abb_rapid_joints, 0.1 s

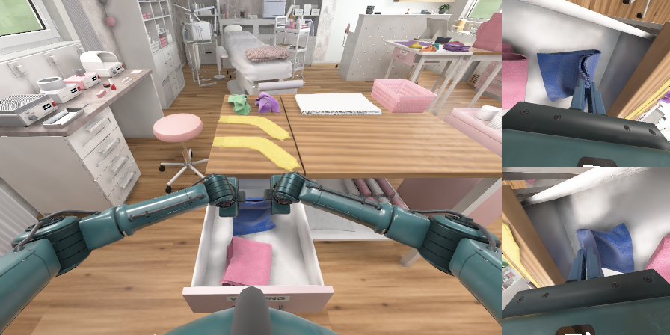R joints 56 26 -77 89 32 -66 -25, 566 -73 757, 54 11 -83, -84 -1 -55, 5. L joints 55 24 -77 90 31 -66 -22, 555 51 759, 54 -14 -83, 84 1 54, 8. Torso joints 343. Base. Head 0 40. Camera 114 0 1281, 77 0 -64, 0 -100 0
T_ROB_R: MoveAbsJ [55.8,25.7,-77.0,88.5,32.2,-65.6,-25.4], vmax, fine, tool0;
T_ROB_R: g_MoveTo 4.8;
T_ROB_L: MoveAbsJ [55.0,24.1,-76.8,89.8,31.5,-66.2,-22.4], vmax, fine, tool0;
T_ROB_L: g_MoveTo 8.0;
Set_torso [343.4];
Set_base [0.0,0.0,0.0];
Set_head [0.1,40.1];

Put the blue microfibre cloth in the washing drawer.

T_ROB_R: MoveAbsJ [54.2,25.5,-77.6,88.0,31.7,-64.9,-24.9], vmax, fine, tool0;
T_ROB_R: g_MoveTo 0.0;
T_ROB_L: MoveAbsJ [53.4,24.3,-77.3,89.8,31.0,-65.5,-22.0], vmax, fine, tool0;
T_ROB_L: g_MoveTo 7.9;
Set_base [0.0,-0.1,0.0];
